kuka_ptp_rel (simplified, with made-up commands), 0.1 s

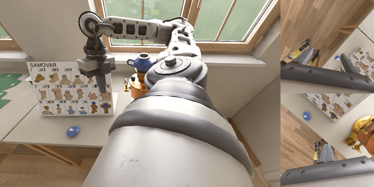R joints 71 90 -59 129 -73 92 60, 300 -314 249, -1 21 -98, -34 -92 -19, 0. L joints 105 12 -92 64 -77 97 91, 524 47 306, 0 0 -100, 62 -78 0, 90. Torso joints 397. Base. Head -72 45. Camera 66 -77 523, 22 -67 -71, -95 -32 0

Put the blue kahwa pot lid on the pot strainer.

R: PTP_REL {A1 0.12, A2 -1.08, A3 0.23, A4 0.34, A5 -0.57, A6 0.88, A7 0.78}
L: PTP_REL {A1 -0.20, A2 0.07, A3 -0.09, A4 0.19, A5 -0.11, A6 -0.22, A7 0.08}
SET_torso({t1 2.2})
